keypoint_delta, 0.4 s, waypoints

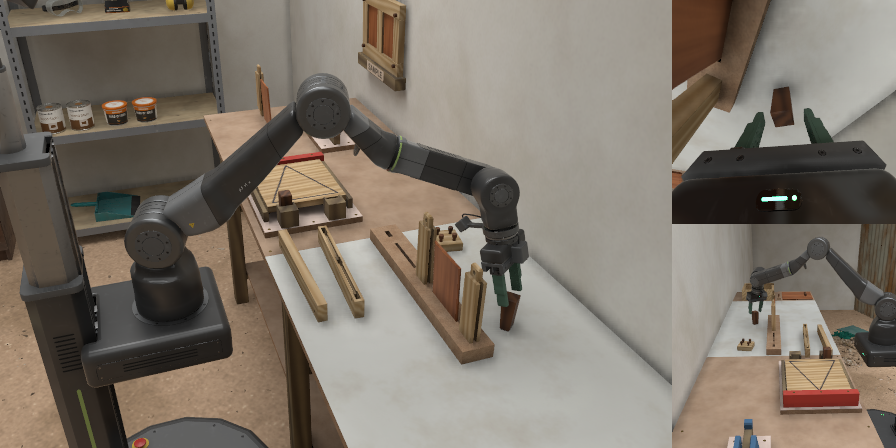R 348 778 1072, 21 97 -15, 61 0 80, 56. Base. Camera 864, 0 50 87, 100 1 0

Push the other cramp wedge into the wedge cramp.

R505520496521501529476501470 B500500500
